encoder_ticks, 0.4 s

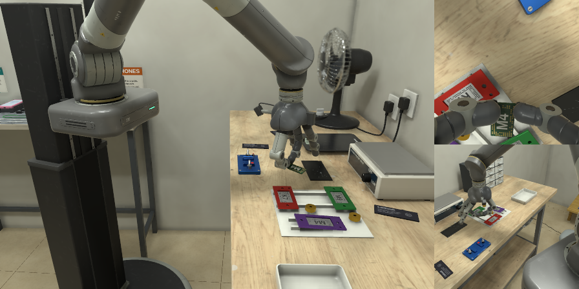R joints 33 47 52 106 -64 58 -44, 598 65 76, 4 1 -100, 31 95 2, 12, tips 0 -19 158, 30 109 169, 0 17 161, -30 109 169. Torso joints 823. Camera 705 -758 459, -33 87 -38, 94 35 -1
2419,2579,2639,3258,1316,2706,1548,12,0,-19,158,30,109,169,0,17,161,-30,109,169,823

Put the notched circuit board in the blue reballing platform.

2473,2571,2725,3370,1248,2672,1154,0,0,-17,157,30,108,169,0,13,158,-30,109,169,823
